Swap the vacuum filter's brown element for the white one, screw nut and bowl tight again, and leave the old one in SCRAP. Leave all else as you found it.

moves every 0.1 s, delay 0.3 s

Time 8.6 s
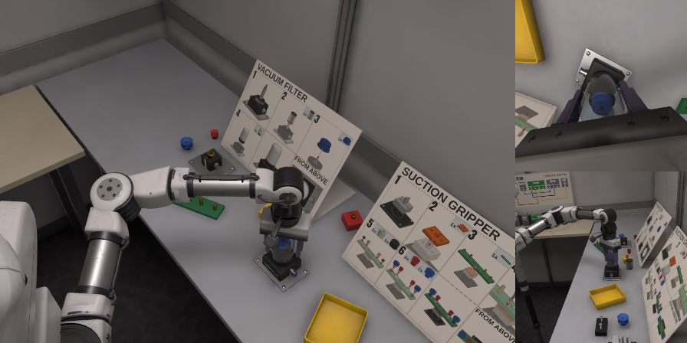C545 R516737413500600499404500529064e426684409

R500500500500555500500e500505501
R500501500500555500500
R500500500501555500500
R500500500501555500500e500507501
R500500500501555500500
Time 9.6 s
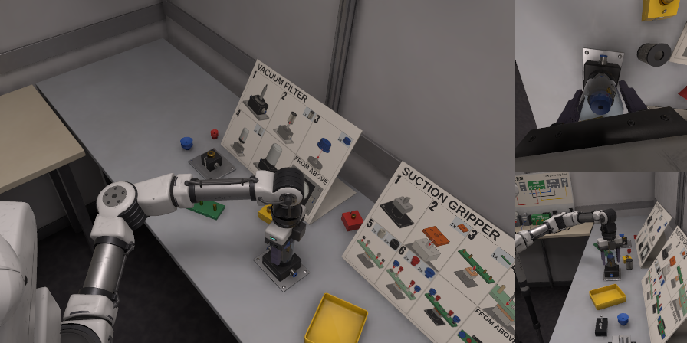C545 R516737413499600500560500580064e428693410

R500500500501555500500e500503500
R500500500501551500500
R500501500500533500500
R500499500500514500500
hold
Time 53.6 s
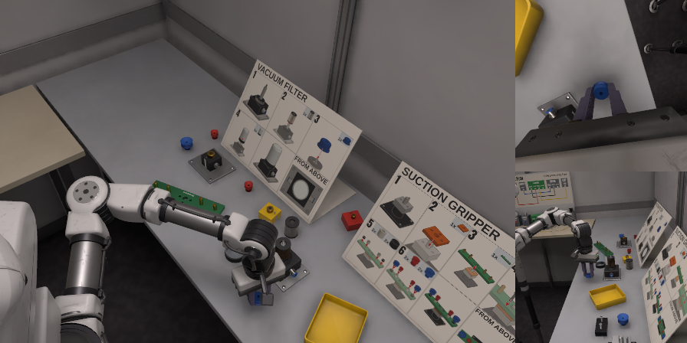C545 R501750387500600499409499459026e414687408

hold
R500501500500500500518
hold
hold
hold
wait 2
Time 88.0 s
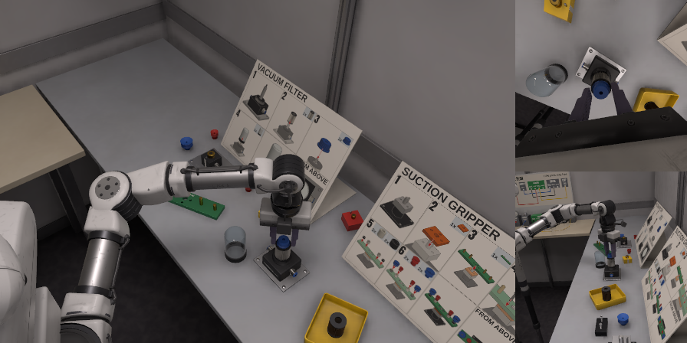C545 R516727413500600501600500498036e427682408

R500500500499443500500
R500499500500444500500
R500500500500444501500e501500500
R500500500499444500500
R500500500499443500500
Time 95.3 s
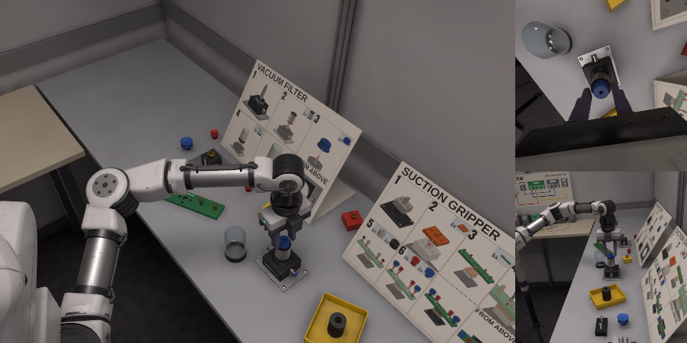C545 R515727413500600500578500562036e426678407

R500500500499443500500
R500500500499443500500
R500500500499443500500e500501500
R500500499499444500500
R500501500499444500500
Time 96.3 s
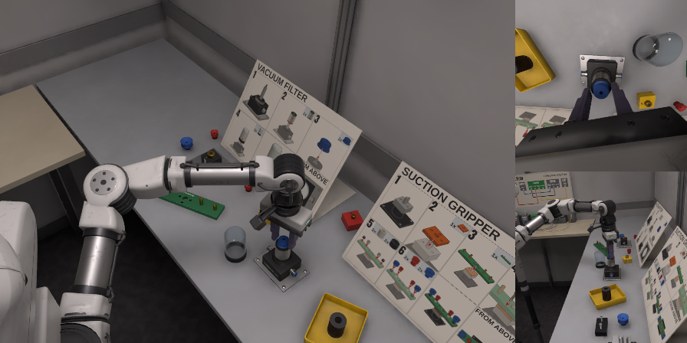C545 R515727413500600500413500549036e426675406

R501500500500476500500
R500500500
hold
R500500500500500500464
hold
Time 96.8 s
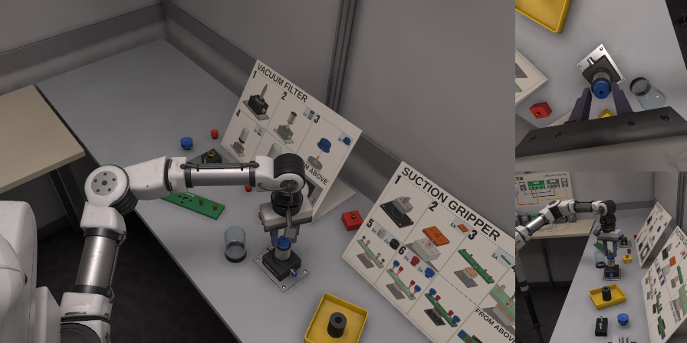C545 R516727413500600500404500471036e426676406

R500500500
hold
hold
hold
R500500500500512500500
R500500500500533500500
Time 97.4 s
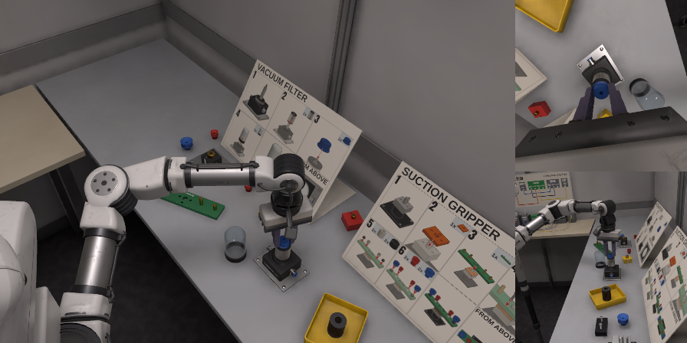C545 R515727413500600500404500471026e426676406

R500500500500549500500e501513504
R500500501500555499500
R500500501500556499500e501511503
R500500501501556499500
R501500500501555499500e501510503
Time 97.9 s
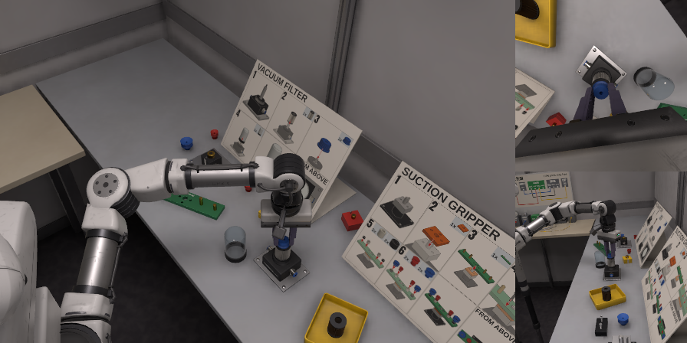C545 R515727413500600499400500508025e427679407

R501500500501555499500
R501500500500556499500e502508502
R501500500500556499500
R501500500501556499500
R501500500501556499500e499499500
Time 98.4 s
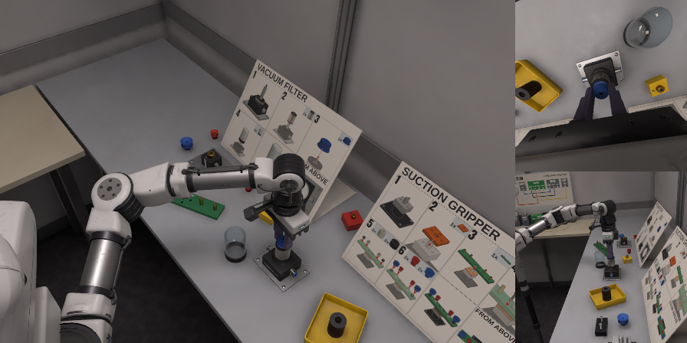C545 R515727413499600500450500586025e428685409

R501500500500556499500e497491498
R501500500500556499500
R501501500501556499500e499506501
R501501500501556499500
R501500500501556499500e498495499
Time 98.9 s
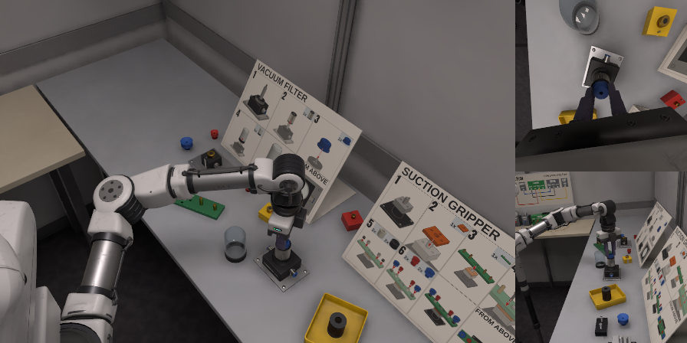C545 R515727413499600500543500590025e428686409

R501500500500556499500e498494499
R500500499500556499500
R500500499501556499500e500508502
R500500499501553499500e499505501
R500500499500547499500e497495499
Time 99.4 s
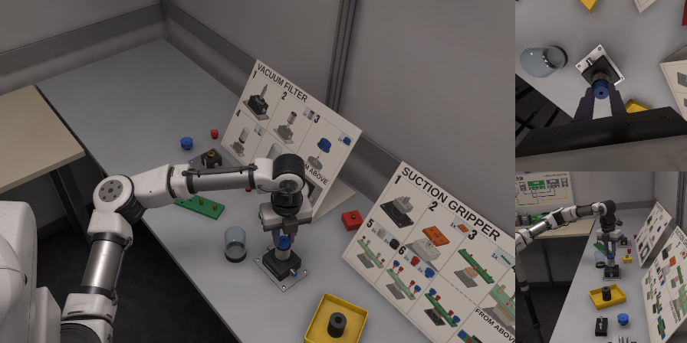C545 R515727413500600500599500515025e428686409

R500500499500542500500e498492498
R500501500500541500500
R500501500500541500500e500505501
R501500500500541499500
R500500500500533500500
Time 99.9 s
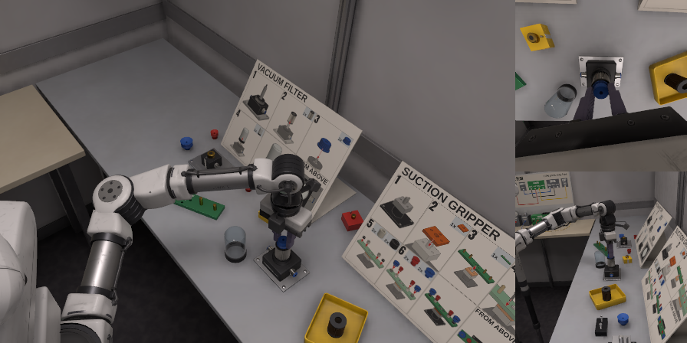C545 R516727413500600500576500435026e427686409

R500500500500518500500
hold
hold
R500500500500501500515
hold
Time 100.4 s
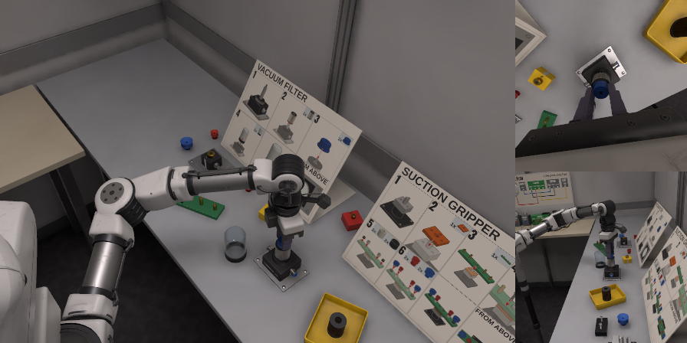C545 R515727413500600500529500404026e428689410

hold
hold
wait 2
R500499500500499500534
R500491500500498500500
R497483501500496500500e498490498
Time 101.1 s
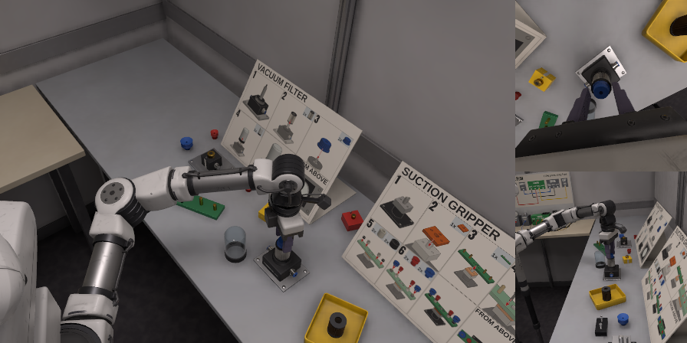C545 R516727413500600500528500404040e428689410

R487482505500491500500e489489498
R475487509500485500500e476491498
R467494512500482500500e468496498
R465498512500482500500e466497497
R465501512499482500500
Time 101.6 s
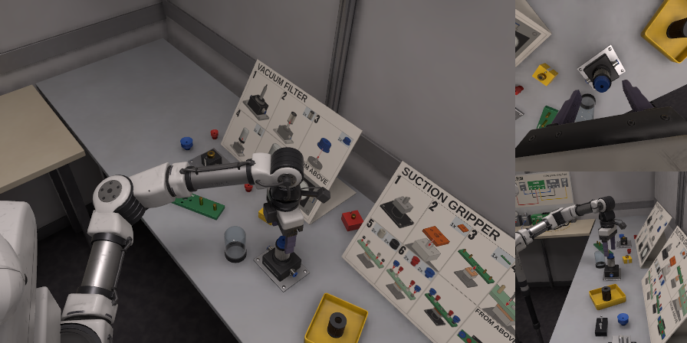C545 R514722414500600500534500406074e427686409

R465502512499482500500e466499495
R465505512500482500500e465490491
R467509511500482500500e466487489
R476515508500484500500e475495492
R485518505500487500500
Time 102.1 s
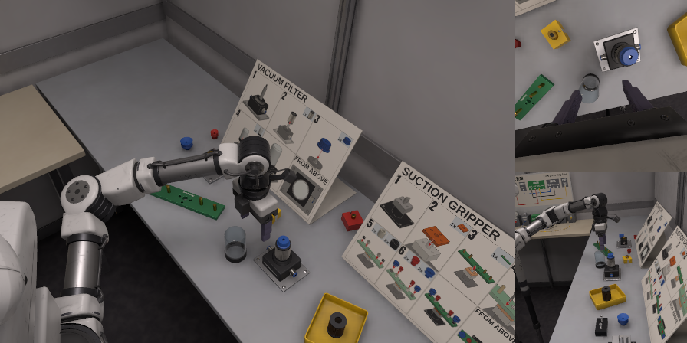C545 R497721420501600500562500421074e410685408

R494513503
R498505501
R500500500500500500500
R500500500
hold
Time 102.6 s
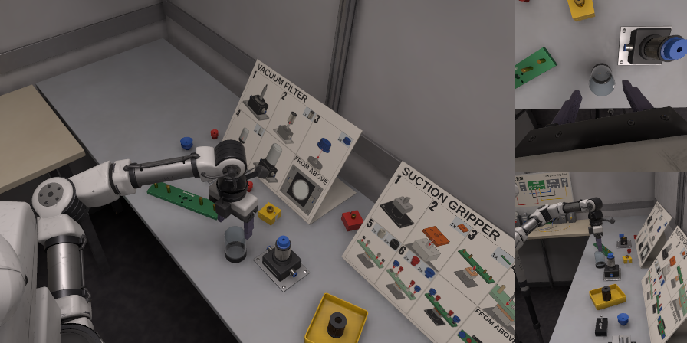C545 R486727423501600501579500438074e399684404

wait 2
R500508499500496500500
R499517497500491500500
R499526497499487500500e496508501
R499530498499486500500e496509501
R499533500500487500500e499511502
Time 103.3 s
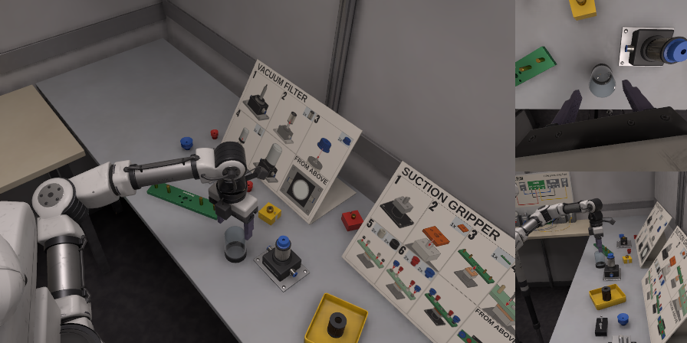C545 R486729423501600501581500441074e399684405

R500532499500489500500e498513502
R500525500500493500500
R500517500
R500508500
hold
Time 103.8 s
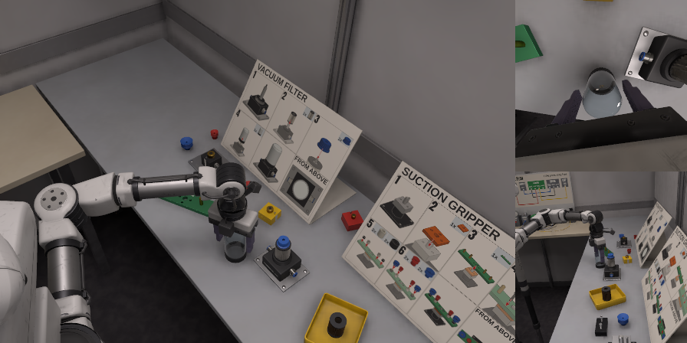C545 R486745422500600500592500460074e397689405

hold
R500500500500500500460
R500500500500500500460
R500500500500500500460
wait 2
R500500500500500500460
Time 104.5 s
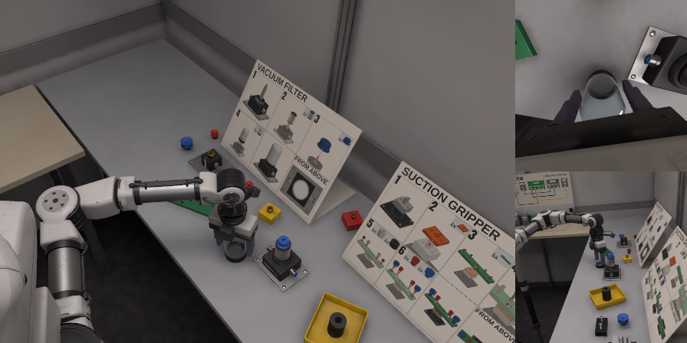C545 R485748423500600500592500461074e397692406

R500500500500500500490
R500500500500500500490
R500500500500500500490
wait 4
R500493500
R500484500500498500500
R500471500500492500500e502483497
R500462500500486500500e503477496
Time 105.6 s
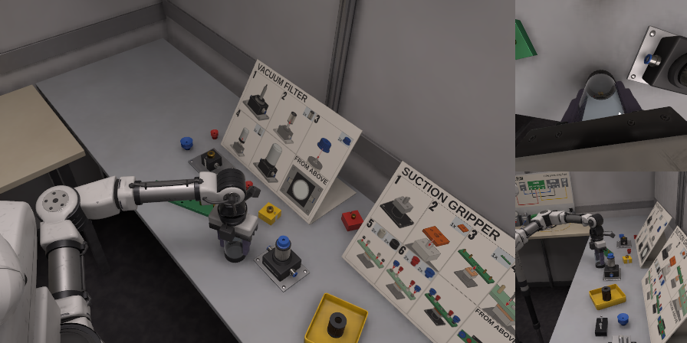C545 R485748423500600500592500461054e397692406

R500455500500483500500e503472494
R501454500500482500500e505473494
R504455499500482500500e509473494
R510456497499482500500e514475496
R521463493499482500500e523477498
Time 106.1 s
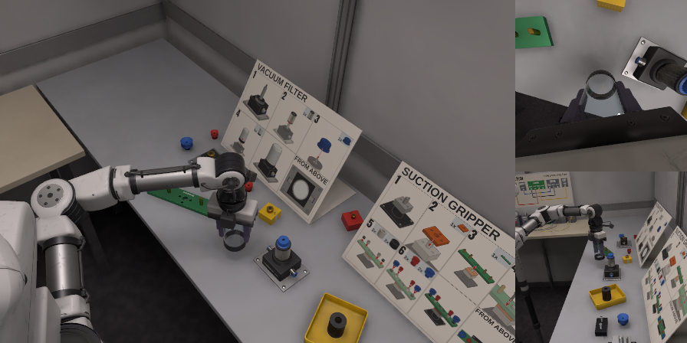C545 R486733422501600501597500476054e398683404

R531473490500482501500e532482501
R539485488500482501500e539496506
R543493487500482500500e541501507
R544499486500482499500
R542502487500483500500
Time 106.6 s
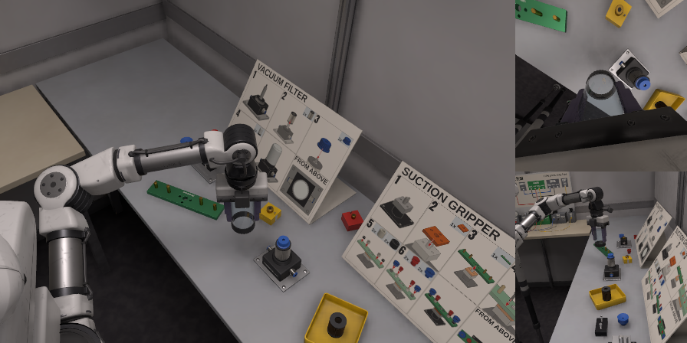C545 R493713420500600500600500508054e407671402

R532509490500485500500
R520513494500489500500
R508511497500494499500
R503504499
hold
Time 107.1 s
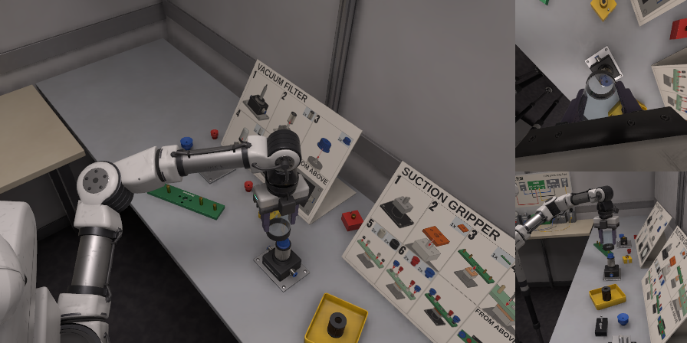C545 R513713414499600500593501537054e426671404

hold
hold
R499504499e499498499
R499509499
R499517499
R500523500
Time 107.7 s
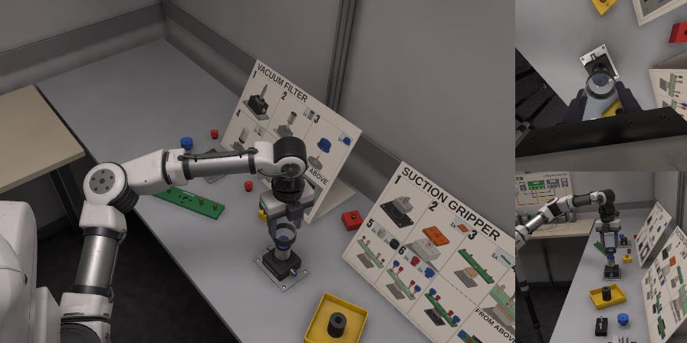C545 R516715413500600500591500542054e427672405

R500527500
R500528500e498510504
R500528500
R500526500
R500521500
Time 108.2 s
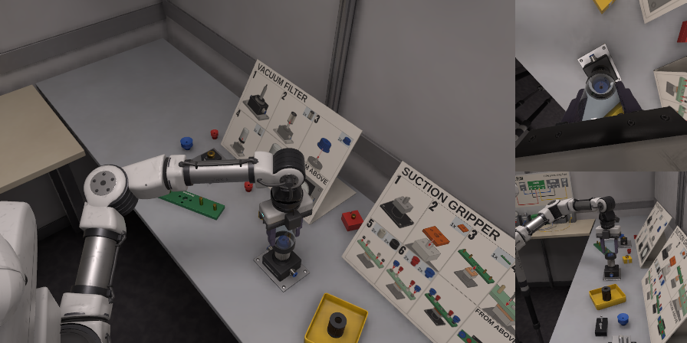C545 R515724413500600500591500542054e426676406

R500514500
R500507500
hold
hold
R499501500500519500500e498501500
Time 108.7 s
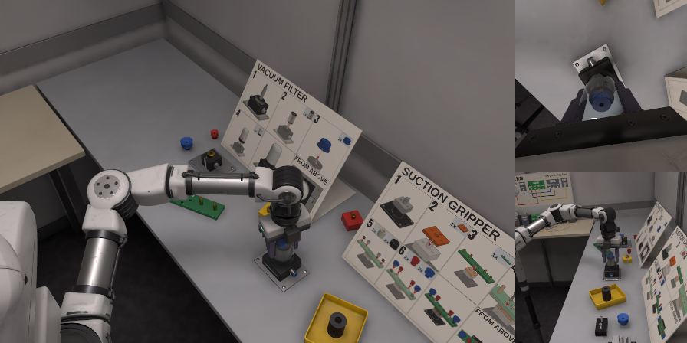C545 R515736413500600500591500542054e426681408

R499501500501538499500
R499501500501549499500e498511503
R499501500501551499500e498511503
R499501501501551499500
R499501501501551499500e497509502
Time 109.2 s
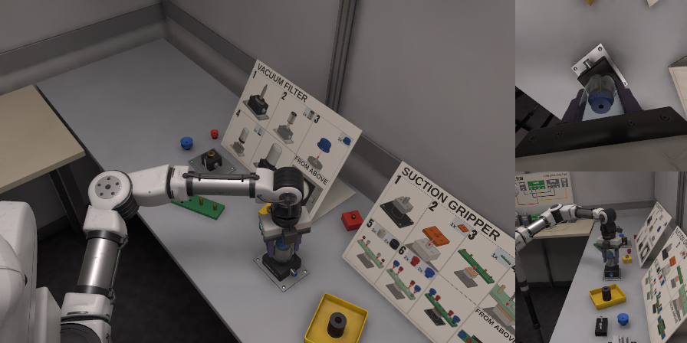C545 R515736413500600500598500519054e426682408

R500501501501551499500
R500501501500551499500e499509502
R500501501500550499500
R500502501500547499510e498506501
R500502501500532499500
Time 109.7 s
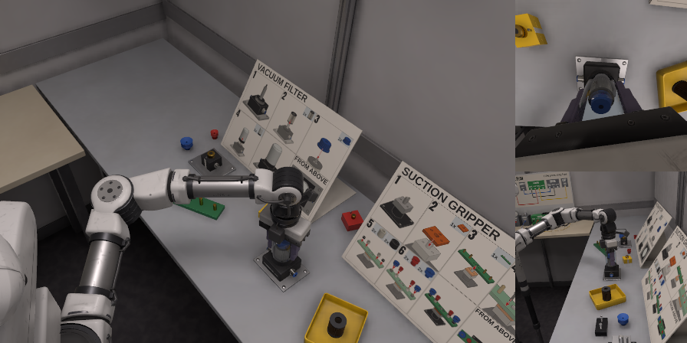C545 R515736413500600500578500437054e426687409

hold
hold
R500500500
hold
R501499500500497500500
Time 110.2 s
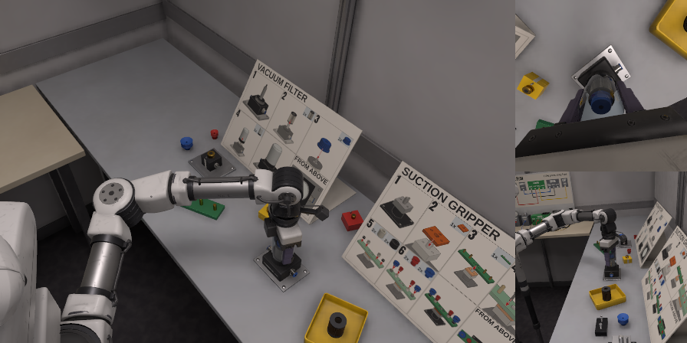C545 R515737413500600500526500403063e426690410

R501499500500478500500
R500498500500458500500e499494499
R500498499500446500500
R500499500500443500500e499489498
R501500499499443500500
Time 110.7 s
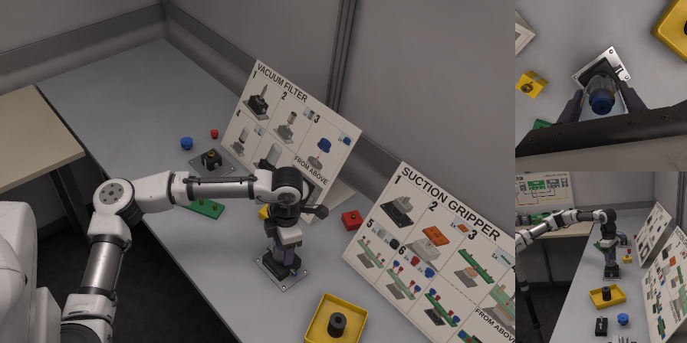C545 R515737413500600500536500407064e426690410

R500500500499443500500e499487497
R500500500500443500500
R499499500500443500500e500485496
R500500500499443500500
R500500500499443500500e501486496
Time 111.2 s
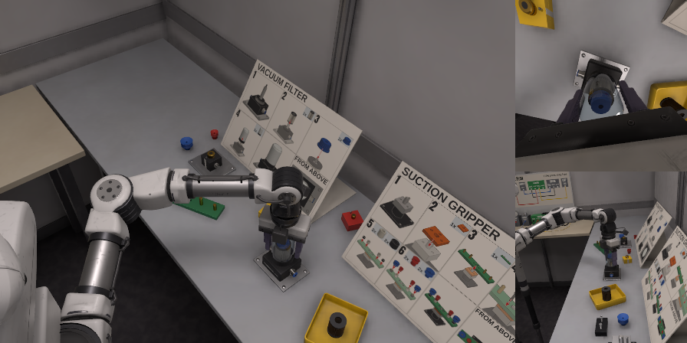C545 R516736413500600500597500477064e426685409

R500500500499443500500
R500499500500444501500e501487496
R500500500499444501500e502500500
R500500500499443500500
R500500500500443500500
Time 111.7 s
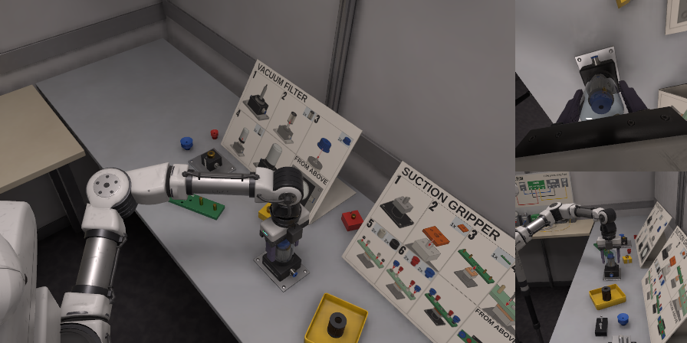C545 R516736413500600500573500569064e426679407

R500500500500443500500e500500500
R500500500499443500500
R500501500499443500500
R500500500499443501500e501499500
R500500500500444500500e500503501
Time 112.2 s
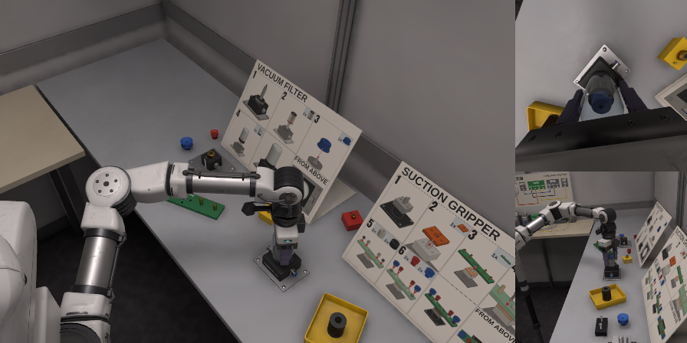C545 R515736413500600500483500599064e426678407

R500500500500443500500
R500500500499443500500e499501500
R500499500499443500500e500502501
R500500500499443500500
R500500500500443500500e500500500
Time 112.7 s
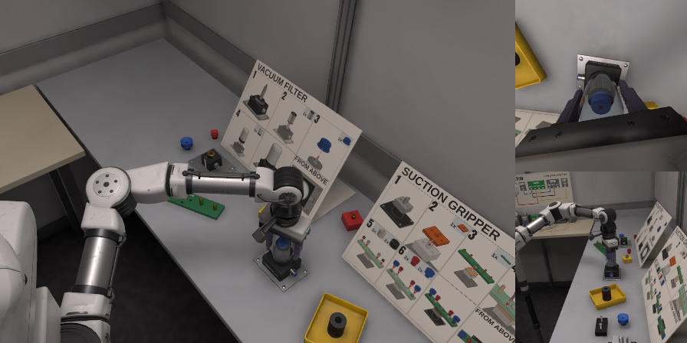C545 R515736413500600500408500540064e426678407

R500500500500444500500
R500500500499444500500
R500500500499447500500
R500500500499465500500
R500500500500485500500
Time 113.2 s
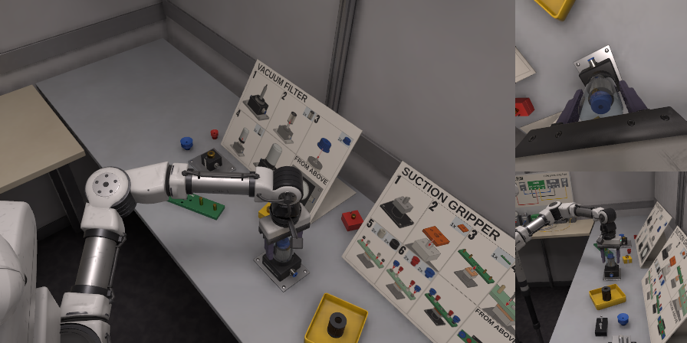C545 R516736413500600500416500446064e426678407

hold
R500500500500500500460
R500500500500501500460
R500500500500500500460
hold
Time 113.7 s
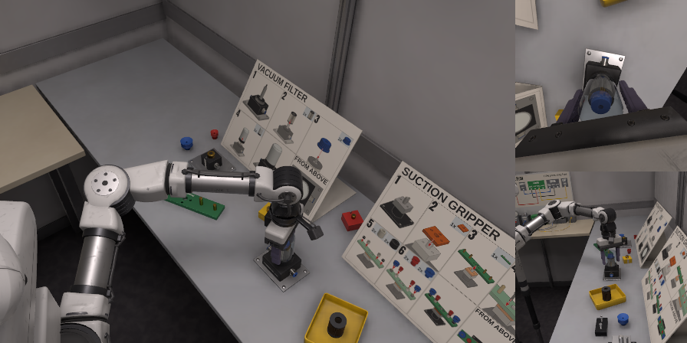C545 R515736413500600500454500411064e426676406

hold
R500500500500500500460
R500500500500504500490
R500500500500522500490
R500500500500542500490e500509503
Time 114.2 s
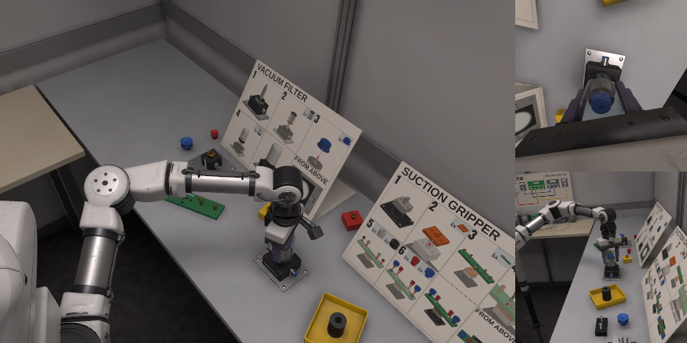C545 R516736413501600500454500411054e426676406

R500500500501554500500
R500500500501557500500
R500500500501557500500e501513504
R500500500501557499500
R500500500501557499500e500511503
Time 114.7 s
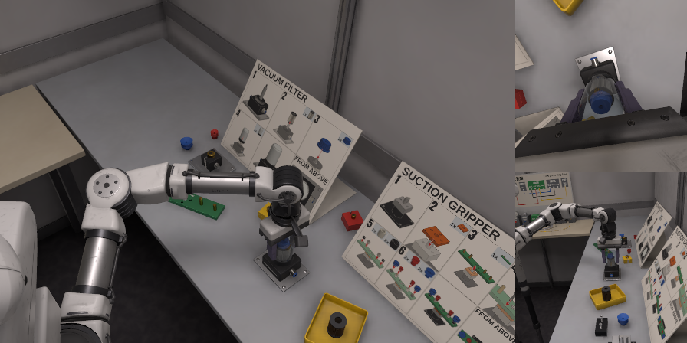C545 R515736413500600499413500451054e426679407

R500500500501557499500e500509502
R500500500501557499500
R500501500501557498500e499510502
R500501500501557498500
R500501500501557498500e498509502
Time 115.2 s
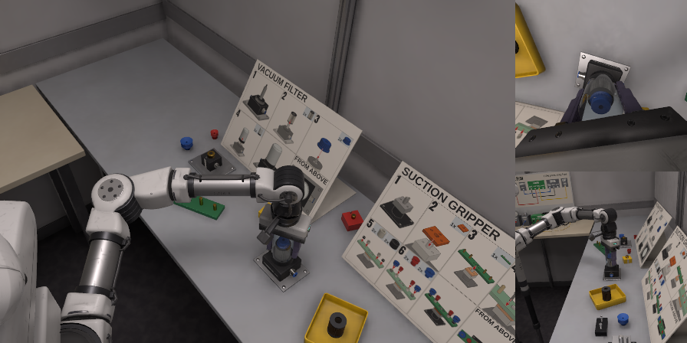C545 R515736413499600499411499546054e427685409

R500501500500557498500
R500501500500557498500e499509502
R500501500500557498500
R500501500500557498500e498507501
R500501500500557498500
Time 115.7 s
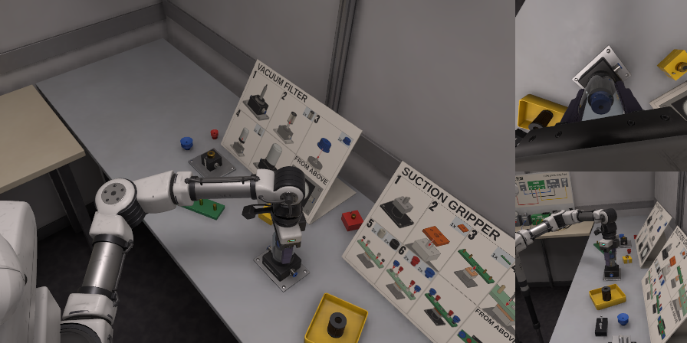C545 R515736413498600500490500599054e428690410

R500501500499557498500e498507501
R500501500499557498500
R500501499499557498500e497507501
R500501499499557499500
R500501499499557499500
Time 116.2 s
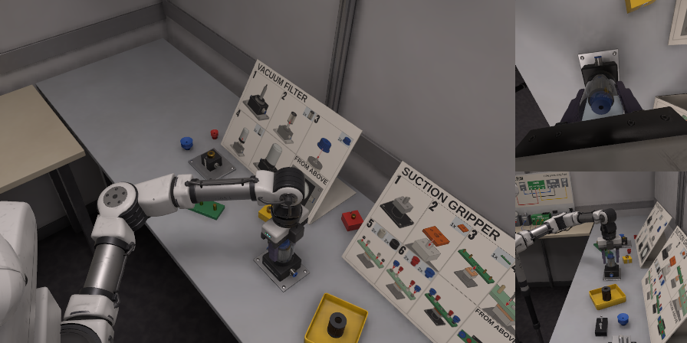C545 R515736413499600501578500563054e428693410

R500501499499557499500e497498500
R500501499499557499500e496490499
R500501500499557499500
R500501500499557499500e497503500
R500501499500557499500
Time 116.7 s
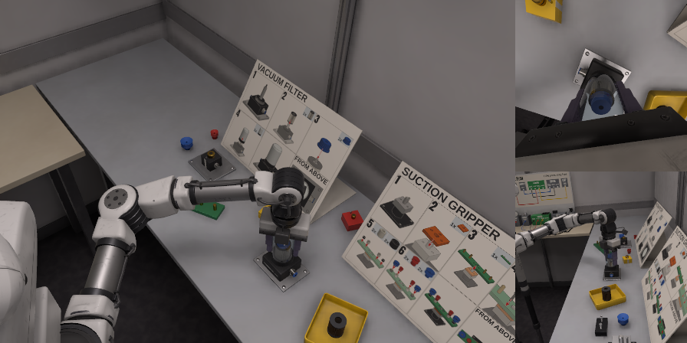C545 R515736413499600501595501470054e428696411

R500501499500553499500
R500501499499535499500
hold
hold
hold
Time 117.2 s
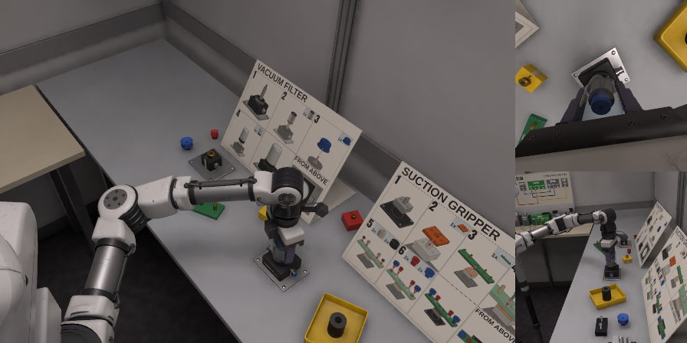C545 R516736413500600501531501405054e428696411

R500501500499500500510
hold
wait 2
R500500500
hold
R500499500500488500500e499496500
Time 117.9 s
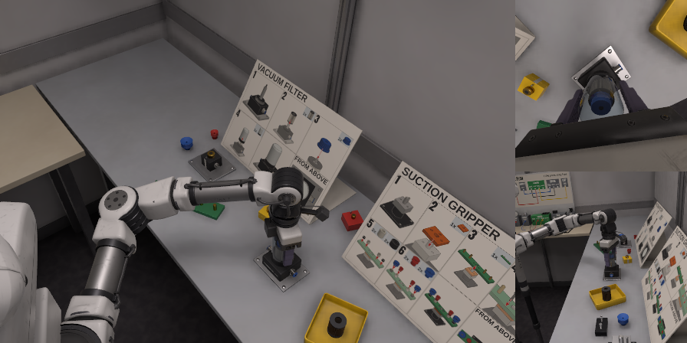C545 R516737413500600500526500403064e428697411

R500500500500467500500e498492499
R500500500500450500500
R500501500500444500500e497493499
R500498500500443500500
R500499500500443500500
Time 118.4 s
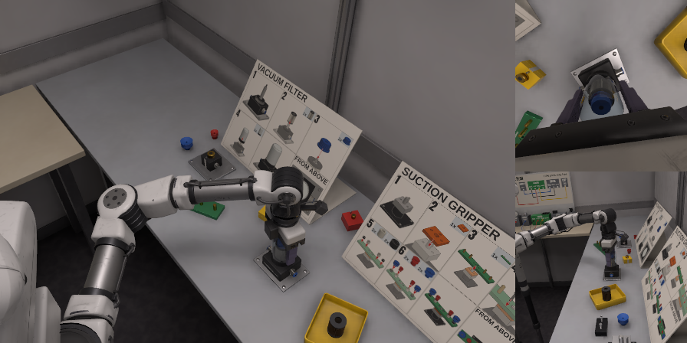C545 R515737413500600500552500415064e427695411

R500501500499443500500e499494499
R500501500499444500500
R499500500499443500500e499491499
R500499499500443500500
R500500500500443501500e500489498
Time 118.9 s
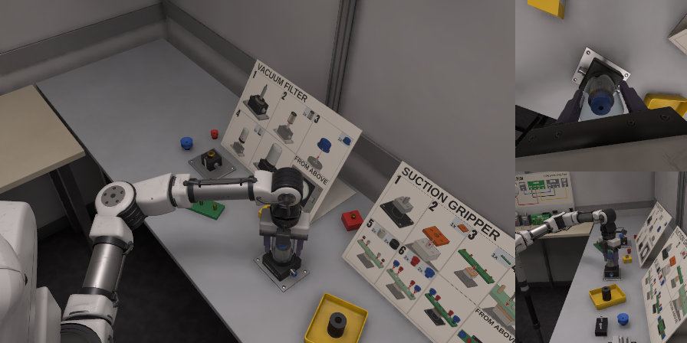C545 R516737413500600500600500496064e427693410

R500501500499444501500
R501500500499443500500e500491498
R500499500500443500500
R500499500500443500500e498487497
R500500500500443500500
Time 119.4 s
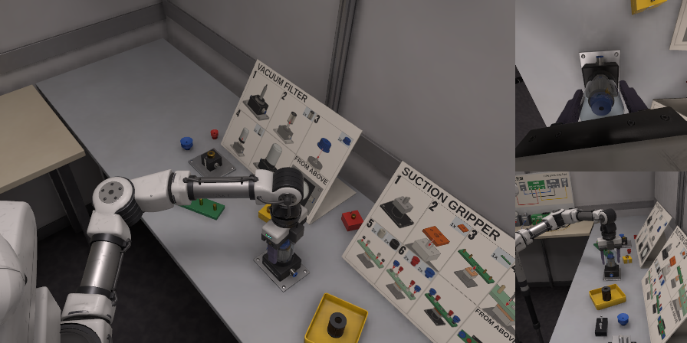C545 R515737413499600500558500581064e427688410

R500500500499443500500e499488497
R500500500499444500500
R500499500499444500500e500486496
R500500500499443500500
R500500500500443500500
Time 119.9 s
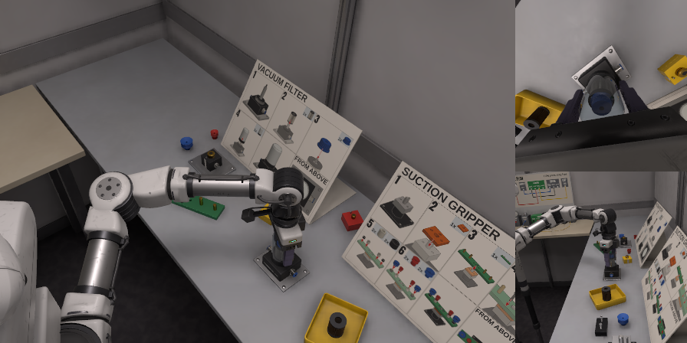C545 R515737413500600500464500593064e426683408

R500500500500443500500
R500500500499443500500e500500500
R500500500499443500500
R500500500499443500500
R500500500500443500500e500500500
